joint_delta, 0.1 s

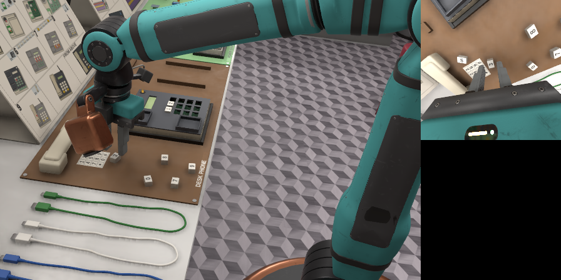R joints -9 -7 120 0 67 -83, 551 80 37, 0 0 -100, -100 -3 0, 27. Camera 49 745 635, 33 -75 -57, -89 -45 8

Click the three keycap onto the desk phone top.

R499504511500484501500
